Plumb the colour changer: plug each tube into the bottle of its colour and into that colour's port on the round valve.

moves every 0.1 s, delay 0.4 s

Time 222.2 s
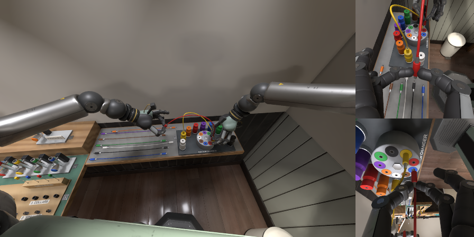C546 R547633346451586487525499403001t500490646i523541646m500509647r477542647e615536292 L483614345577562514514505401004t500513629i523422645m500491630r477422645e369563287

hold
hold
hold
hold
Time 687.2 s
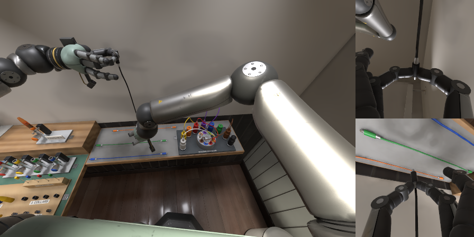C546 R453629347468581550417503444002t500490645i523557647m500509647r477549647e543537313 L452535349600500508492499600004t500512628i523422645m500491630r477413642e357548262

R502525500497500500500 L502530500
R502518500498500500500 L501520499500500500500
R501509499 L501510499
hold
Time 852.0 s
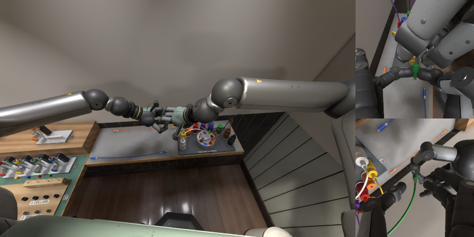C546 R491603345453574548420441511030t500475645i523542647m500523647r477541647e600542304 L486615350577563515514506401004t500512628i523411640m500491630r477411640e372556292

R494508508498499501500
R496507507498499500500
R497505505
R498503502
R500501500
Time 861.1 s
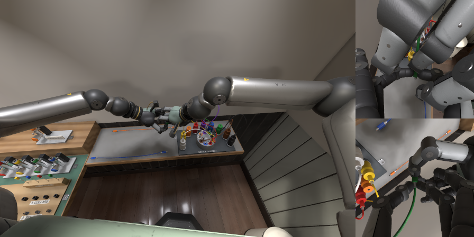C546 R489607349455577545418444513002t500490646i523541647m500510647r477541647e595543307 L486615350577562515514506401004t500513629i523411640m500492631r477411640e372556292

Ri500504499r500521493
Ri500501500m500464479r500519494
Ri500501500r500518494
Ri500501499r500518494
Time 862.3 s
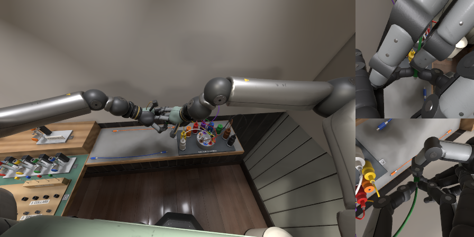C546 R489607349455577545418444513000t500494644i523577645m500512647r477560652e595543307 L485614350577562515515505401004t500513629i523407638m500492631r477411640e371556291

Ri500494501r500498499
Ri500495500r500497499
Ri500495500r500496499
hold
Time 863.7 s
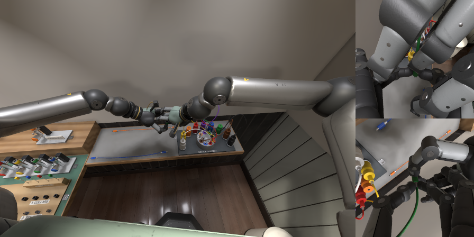C546 R489607349455577545418444513000t500493644i523555650m500511647r477549650e595543307 L486615350577562515514506401007t500515629i523411640m500490632r477411640e371556292

Lt500505500i500489492m500493500r500492494
Lt500501500i500492494r500496497
Lt500498500i500490492r500496497
Li500495496r500496497
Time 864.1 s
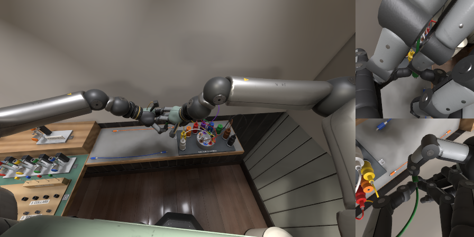C546 R489607349455577545418444513000t500494644i523555650m500511647r477549650e595543307 L486615350577562515514506401015t500519629i523412641m500486630r477411640e372556292

Li500495496r500496496
L496499498501501501500m500501500r500496496
L487497498502502502500
R505494499 L478496497504504503500r500497497
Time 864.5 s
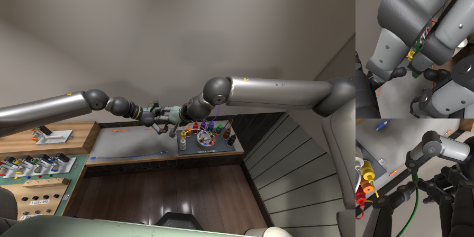C546 R489607349455577545418444513000t500494644i523555650m500511647r477549650e595543307 L486615350577562515514506401027t500523629i523402633m500479630r477405636e372556292

R511487500501499500500 L471496496507506504500
R524484499502497499500 L469497495510510508500i500498498
R540487496503493498500 L470498493514515512500
R551491495504490497500 L477500491518520515500r500495496
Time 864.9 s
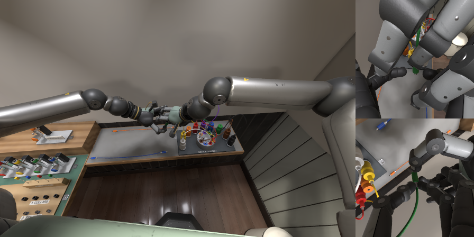C546 R489607349455577545418444513000t500494644i523555650m500511647r477549650e595543307 L484615349576563514513507401025t500522629i523399630m500479630r477404635e370555290

R555493494504488496500e546502464 L484501490520526518500
R555493494505487496500e543501460 L490503491521530520500
R553494494505488496500e538502459 L498504491520531520500r500496496
R554495494505488495500e534504458 L503506491518533520500r500496497
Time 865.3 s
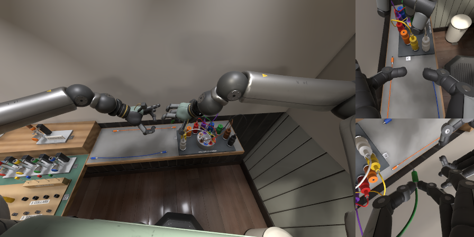C546 R499601349454576545417445507000t500494644i523555650m500511647r477549650e606541301 L470614348571569514496523403025t500522629i523399630m500480630r477405636e367552284

R555494496505486495500e530504457 L506507491517536521500e525480531
R551494501507483494500e522504465 L508508490515538520500
R546496509509479492500e513500477 L510509490513540520500
R537498516510476491500 L509512491511541518500
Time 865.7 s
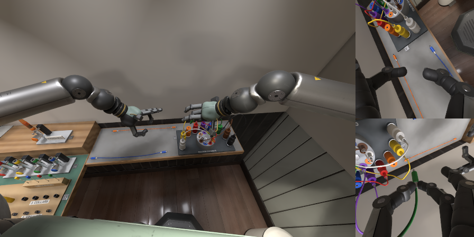C546 R522599347450576542414450488000t500494644i523555650m500511647r477549650e624542284 L464615344555583510449543425025t500522629i523399631m500480630r477401632e368548287

R526498522510475491500 L508513493509541515500
R520499525510475490500 L509516493507542512500
R518499525511475490500 L511519493506544511500
R519499524511475490500 L512523492505546511500e538496523
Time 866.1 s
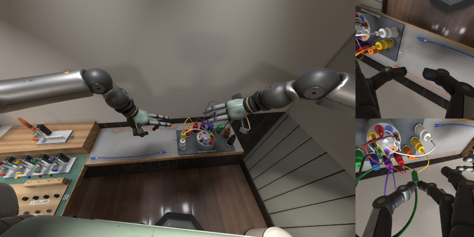C546 R544597348447577537416461461000t500494644i523555650m500511647r477549650e635543268 L467620340532594506408533477025t500522629i523399631m500480630r477398629e379540300

R520499523511475490500 L514525493504546511500e540496522
R520502524511475491500 L515527495502543509500e539501520
R519509523510476491500 L513528496501537507500
R514522519509480492500 L510528498500532505500
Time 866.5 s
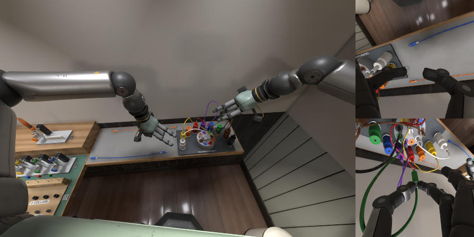C546 R555597358446579528434480428000t500494644i523555650m500511647r477549650e632541272 L471627337516599502410513541025t500522629i523399631m500480630r477397629e393537310

R506537509505489495500 L506527499500525502500
R502544501 L504527499500520500500
R500543499e498517506 L504527499500517500500
R499535499501500500500e498513505 L503522499501513500500
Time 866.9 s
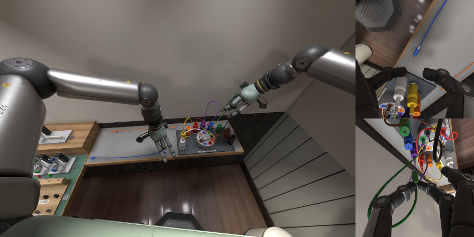C546 R563599368447583521464500407000t500494644i523555650m500511647r477549650e625536281 L477639335503600500452501588025t500522629i523399631m500480630r477397629e409537318

R499526498 L502517499501509500500
R499515498 L500510499500506500500
R499506499
hold
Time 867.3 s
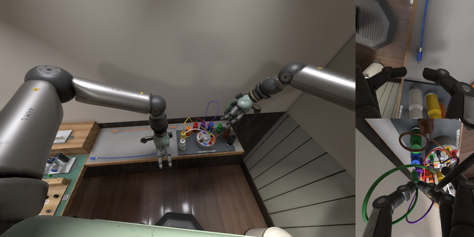C546 R566616371449584519473505404000t500494644i523555650m500511647r477549650e623542284 L480651335500600499483501599025t500522629i523399631m500480630r477397629e416543321

hold
hold
hold
hold
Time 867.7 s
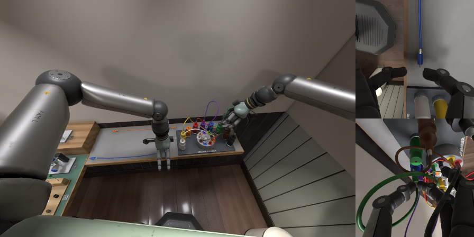C546 R565625371449584519473506404000t500494644i523555650m500511647r477549650e623546285 L480657335500600499493501600025t500522629i523399631m500480630r477397629e417546322

R498499499
hold
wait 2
R498504500492500500500 L498506504501495500500
R498509501486500500500 L497513509501492500500
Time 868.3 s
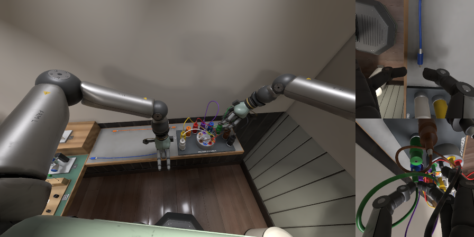C546 R565625371449584519473506404000t500494644i523555650m500511647r477549650e623546285 L480656335500600500493500600025t500522629i523399631m500480630r477397629e417546322

R496509502490500500500 L497518507500494500500
R497508501496500499500 L498519503
R499506498 L500515499
R501503497 L500509497
R500502497 L500503498
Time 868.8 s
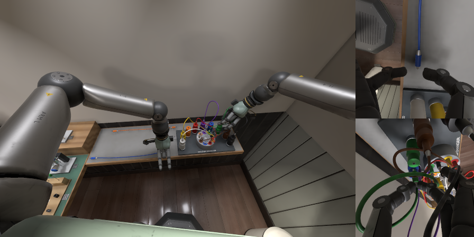C546 R565626372449585513473498404000t500494644i523555650m500511647r477549650e618545291 L480658336500600500488500599025t500522629i523399631m500480630r477397629e417548323

R499502499
R499503500
R499503499 Lm500499501
hold
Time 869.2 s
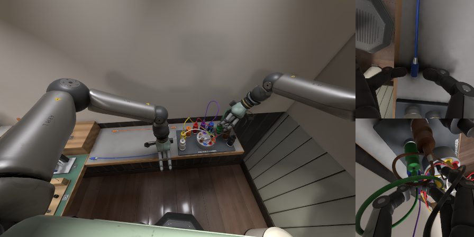C546 R565630371449586507473492404000t500494644i523555650m500511647r477549650e616546293 L479666337500600500484500599025t500522629i523399631m500480630r477397629e419552323

hold
hold
R500506500 Lt500497500i500498498m500503500
R501511500 Lt500495500m500504500
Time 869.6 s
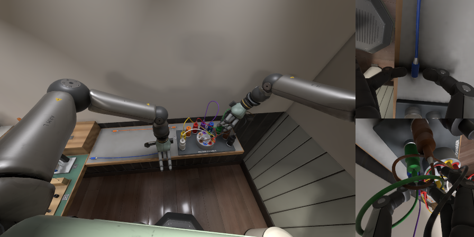C546 R565631372449586507473492404000t500494644i523555650m500511647r477549650e616547293 L480666338500600500484500599024t500522629i523399631m500480630r477397629e419552323

R501515500 Lm500505500
R501518499 Lt500496500i500498498m500504500
R502520498i500495500r500495499 Lt500497500m500504500
R502519499 Lt500497500m500504500
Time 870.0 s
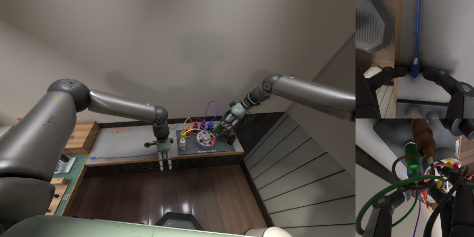C546 R565631372449586507474492404000t500494643i523555650m500511647r477549650e615547294 L480666338500600500485500599024t500522629i523399631m500480630r477397629e419552323

Rr500495499 Lt500497500m500504500
R502518498t500515492i500496499r500495499 Lt500496500m500504500
R501513498i500496499m500477490r500495499 Lt500496500m500504500
R501508499i500496499r500495499 Lt500497498i500499499m500506497r500502502
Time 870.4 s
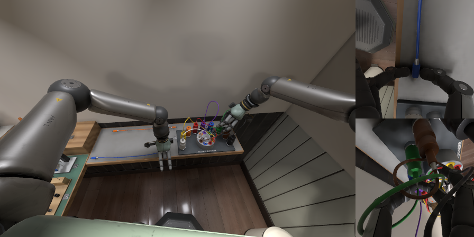C546 R565633373448585507474493404000t500495643i523555650m500512647r477549650e615549295 L480666338500600500484500599015t500517629i523400631m500485630r477397629e420553324

R500504499 Lt500493495i500502501m500514492r500506505
R500502499 Lt500490492i500505504m500519486
R500501498i500496499r500498499 Lt500490493i500506505m500518488r500506505
Ri500496499 Lt500489494i500505503m500519489r500506505
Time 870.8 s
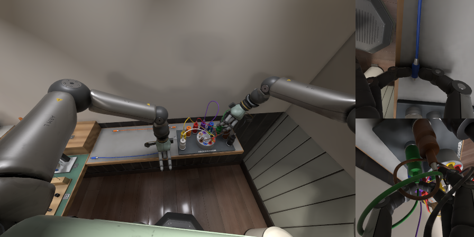C546 R565633374448585507474492404000t500495642i523549650m500513646r477543648e615549296 L480666339500600500485500599009t500515629i523400631m500488630r477397629e420553325

Ri500496499 Li500503502r500506505
Ri500496499 Li500502502r500507505
Rt500496501i500499498m500497498r500503500 Li500506503m500519488
R500502499t500489500m500505499 Li500504502
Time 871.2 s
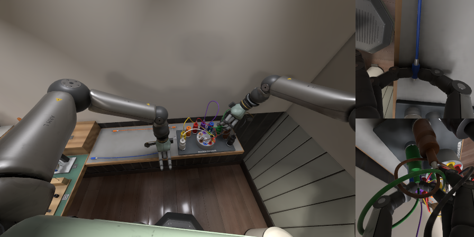C546 R565633373449586507474492404000t500496642i523546649m500514647r477539647e615548294 L480666338500600500484500599005t500513628i523406636m500490629r477403633e419553323

Rt500491499m500505499 Li500501500r500502501
Rt500492498m500506499
Rt500487501m500508500r500501500 Lr500503501
Rt500488502m500509501 Lr500503502
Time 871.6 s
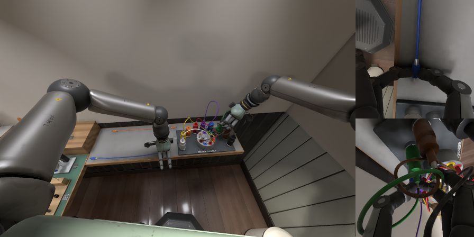C546 R565633372449586507473492404001t500495643i523540647m500514647r477538647e615548294 L480666338500600500484500599005t500513628i523410640m500490630r477410640e419552323

Rt500491503m500503501 Lr500504502
Lr500505502
Rm500498500 Lr500502501
Lr500503501
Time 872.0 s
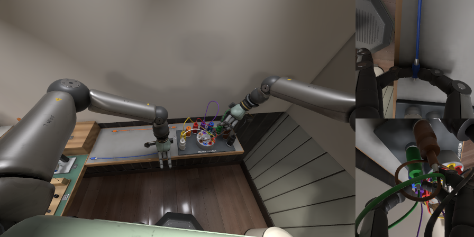C546 R565633372449586507473492404018t500485642i523541646m500521646r477540647e615548294 L479666337500600500485500599005t500513628i523417644m500491630r477413641e419552323

Rm500499500 Lr500504502
hold
hold
R500498498
R501496497
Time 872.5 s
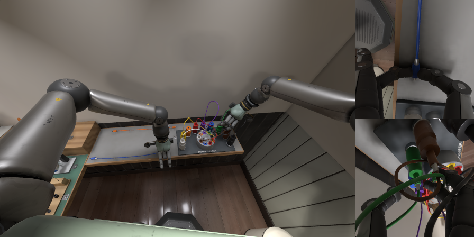C546 R565633372449586507473492404030t500476645i523541646m500524647r477541647e615548294 L480666337500600500484500599005t500513628i523417644m500491630r477418643e419552323

R502495497
R502495497
R503495497
R503494498
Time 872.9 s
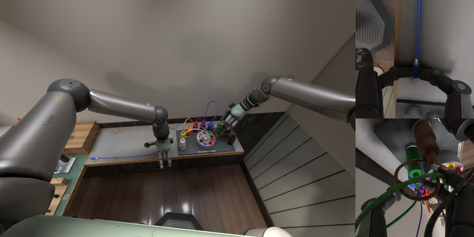C546 R565633372449586507473492404029t500476645i523541646m500523647r477541647e615548294 L480666337500600500484500599005t500513628i523417644m500491630r477422645e419552323

R502494498
R502493497
R502493497
R502493498
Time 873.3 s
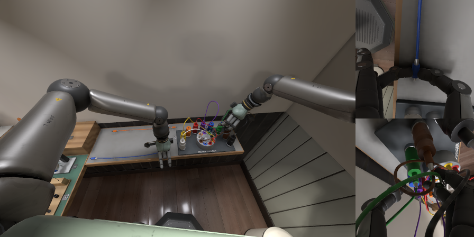C546 R567631371449586507473492404029t500476645i523541646m500523647r477541647e616547293 L480666337500600500485500599005t500513628i523417644m500491630r477422645e419552323

R502493498
R499501500
hold
hold
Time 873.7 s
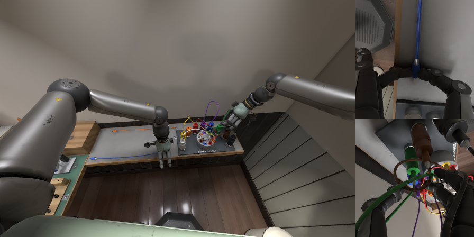C546 R567629370449586507473492404029t500476645i523541646m500523647r477541647e617546292 L480666337500600500484500599005t500513628i523417644m500491630r477422645e419552323

hold
hold
hold
R499496494497500501500
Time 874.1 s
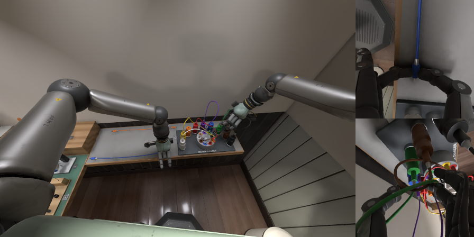C546 R567630371449586507473492404029t500476645i523541646m500523647r477541647e617546292 L480666337500600500485500599005t500513628i523417644m500491630r477422645e419552323

R498494489494500502500
R497493487492500502500
R496493485490500503500
R495493485487500504500
R495494484484500504500
R494494484483499504500
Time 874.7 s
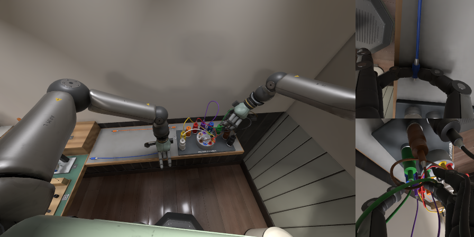C546 R567629369448585504473488404029t500476645i523541646m500523647r477541647e617546292 L480666337500600500484500599005t500513628i523417644m500491630r477422645e419552323

R493494485483499505500
R493493486484500505500
R496495490490500502500e477495514
R498498495
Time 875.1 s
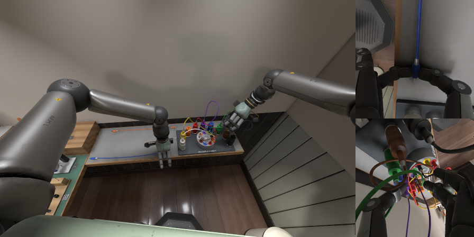C546 R565626362444582488474469409029t500476645i523541646m500523647r477541647e612545296 L479666337500600500484500599005t500513628i523417644m500491630r477422645e419552323

hold
hold
R498499495497500501500 L500499499
R496497491493500502500
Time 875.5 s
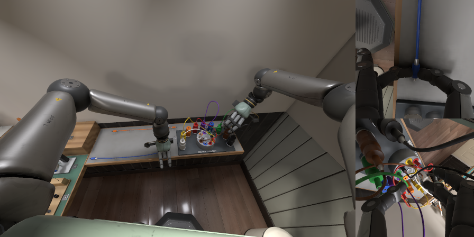C546 R563624357439574471477449417029t500476645i523541646m500523647r477541647e601543303 L480666337500600500485500599005t500513628i523417644m500490630r477422645e419552323

R495494488490500503500e482496509
R495492486488500503500
R497493487490500503500
R497495491493500502500
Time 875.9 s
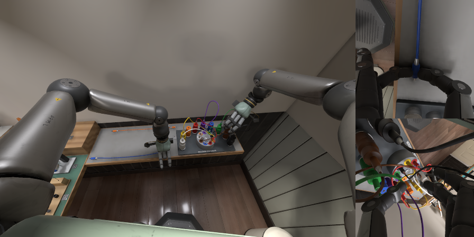C546 R563623356439573469477447419029t500476645i523541646m500523647r477541647e600542304 L480666337500600500484500599005t500513628i523417644m500491630r477422645e419552323

R498498494
hold
hold
hold
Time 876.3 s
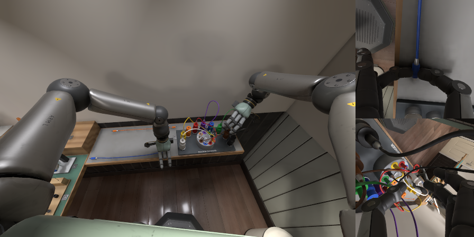C546 R562621351436565459480434428029t500476645i523541646m500523647r477541647e594540307 L480666337500600500485500599005t500513628i523417644m500491630r477422645e419552323

R499499498
R499499497
hold
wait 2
R500495499501501499500 L499495499t500485491m500524481
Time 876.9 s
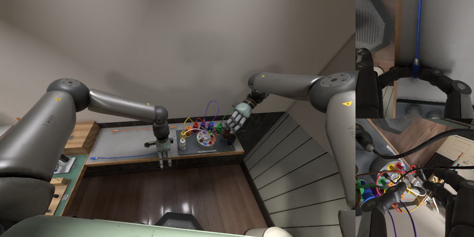C546 R561620350435563457481432430029t500476645i523541646m500523647r477541647e592540307 L480666337500600500484500599005t500513628i523417644m500491630r477422645e419552323

R501489499502503498500 L499491499t500485490m500525480
R502483499504504497500e520489489 L499485499t500483490m500526479
R502480498506505497500e529487481 L500478498500500499500
R502477496507507496500e536490475 L500469498500500496500
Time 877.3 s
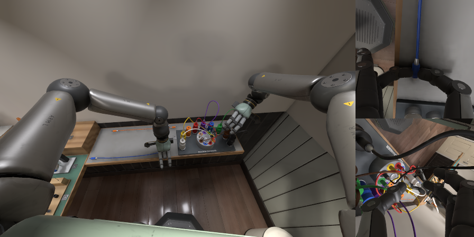C546 R561620350435563457480432430029t500476645i523541646m500523647r477541647e593540307 L480665337500600500485500599005t500513628i523417644m500491630r477422645e419552323

R501474494508509494500e541495469 L499460499501501492500
R499472492510510493500e543498463 L499448499501501485500
R498471490511511493500 L498439499501501480500
R494473488510511493500 L497436499502501478500
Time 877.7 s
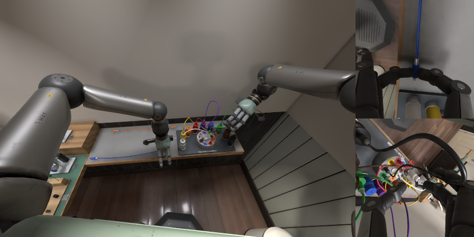C546 R563613350436568466473437427029t500476645i523541646m500523647r477541647e602535301 L480658337501600500485500599004t500512628i523417644m500491630r477422645e417548322

R490476487510510494500 L499436499502501478500
R485481486509510494500 L500436500502501478500e457493464
R480486486508509494500 L501439500501502480500e464494467
R475492485508508495500 L501439501501502480500e470499469
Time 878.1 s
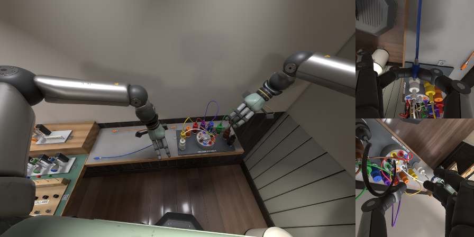C546 R563602348439578487455452424029t500476645i523541646m500523647r477541647e622534284 L480635338524597502486501599004t500512628i523417644m500491630r477422645e398540314

R470496485508508496500 L501439501502501479500e473502469
R464498484507508496500 L501444500502501480500
R458499483507507495500 L501448499502501480500
R453500483506507495500 L500455500502501480500
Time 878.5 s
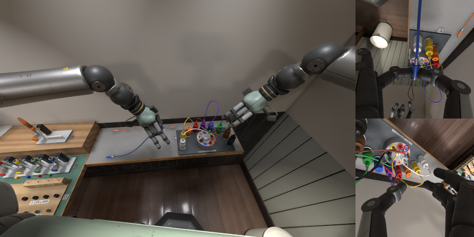C546 R556594343447584506440468427029t500476645i523541646m500523647r477541647e631534273 L481607339553584504488503599004t500512628i523417644m500491630r477422645e379536299

R449499484506507496500 L499460500502501481500
R447499485506506497500 L499463500502501482500
R449499486505505497500 L498469499502501483500
R451499488504505497500 L496477498502500483500
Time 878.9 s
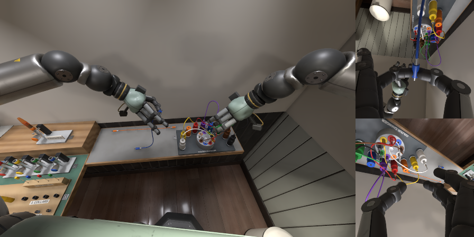C546 R540594337454586521430480431029t500476645i523541646m500523647r477541647e631534272 L482582339576565506490503599004t500512628i523417644m500491630r477422645e368538286

R452500490504505497500e451481536 L489486498502500483500
R454502492504504498500e449482531 L469492497502501484500
R456505494504503498500e447486527 L450495495502501484500
R456510494503503498500e445492525 L445495494502500486500
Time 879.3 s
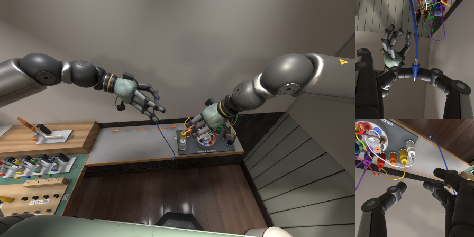C546 R520594332461586531424489436029t500476645i523541646m500523647r477541647e619528286 L481568340589545507492502600004t500512628i523417644m500491630r477422645e363543278

R457515494503503498500e442498523 L449494494501500487500
R460519495503503499500e444502519 L463488496501501489500
R463520496502502499500 L477481497501501490500
R468520497 L487475498501500492500
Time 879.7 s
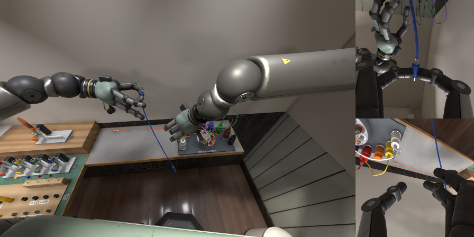C546 R497596329467586539420496441029t500476645i523541646m500523647r477541647e596520300 L466563338598519508492501600004t500512628i523417644m500491630r477422645e357550263

R470520497501500500500 L491472498501500495500
R471524498 L498469498
R472526500 L504469498500500499500
R474527501 L509469499
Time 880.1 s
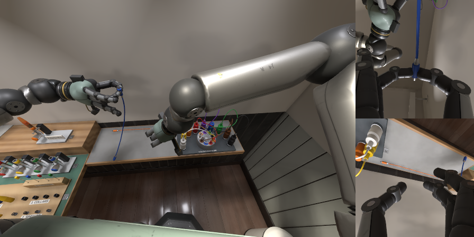C546 R482603327470585543418500443029t500476645i523541646m500523647r477541647e572520309 L451558337600505507493500600004t500512628i523417644m500491630r477422645e355552251

R478525501 L511471499
R484519501e482513502 L510476499
R490512500e486506500 L508482499
R496505499e493504500
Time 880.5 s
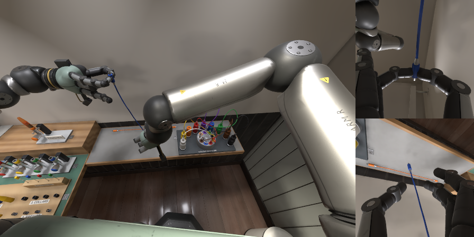C546 R468614327471585543417500444029t500476645i523541646m500523647r477541647e556527312 L449545337600500508492500600004t500512628i523417644m500491630r477422645e354552250

L502497498
R501499499
R501499499
hold
